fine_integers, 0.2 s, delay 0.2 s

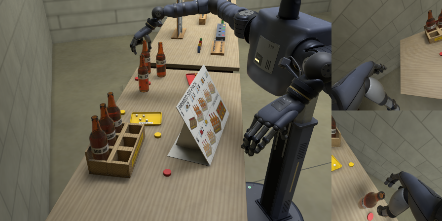R 436 -661 253, 0 1 -100, 99 -10 0, 62, tips 15 8 124, 24 85 125, 6 85 125, -10 40 66, -22 39 59. L 402 412 400, 0 0 -100, -100 0 0, 96, tips 15 12 123, 21 -106 124, 4 -106 125, -13 -107 122, -28 -104 102. Base. Camera 848 918 903, -27 -79 -54, -94 34 -2
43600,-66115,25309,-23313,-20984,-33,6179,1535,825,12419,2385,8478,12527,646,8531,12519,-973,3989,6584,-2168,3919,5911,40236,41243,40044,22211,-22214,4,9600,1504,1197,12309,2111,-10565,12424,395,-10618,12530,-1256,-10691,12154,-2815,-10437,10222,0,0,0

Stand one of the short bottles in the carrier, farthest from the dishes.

43697,-66276,21924,-23327,-20987,-32,2830,1540,2441,12420,2387,6582,12534,645,6620,12524,-974,3992,6598,-2153,3919,5915,40278,41219,40042,22211,-22214,-2,9600,1504,1197,12309,2111,-10565,12424,395,-10618,12530,-1256,-10691,12154,-2815,-10437,10222,10,0,1
